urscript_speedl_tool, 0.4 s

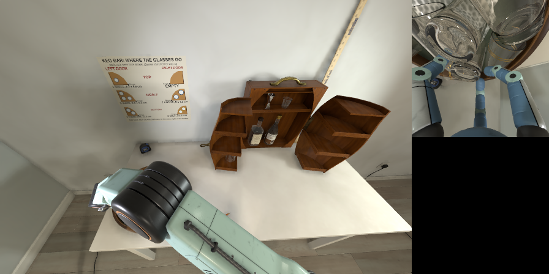R -399 690 298, -23 91 35, -89 -5 -45, 52, tips 0 -69 147, 15 8 146, -15 8 147. Base. Head -3 43. Camera 784, 0 68 73, 100 0 0

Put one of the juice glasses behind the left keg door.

speedl(in_tool([0.000, 0.001, 0.021, 0.00, 0.00, 0.00]), a=5)
rq_move(161)
set_thumb([0.000, 0.000, 0.000])
set_index([0.000, 0.000, 0.000])
set_middle([0.000, 0.000, 0.000])
set_base([0.000, 0.000, 0.000])
set_head([0.00, 0.00])
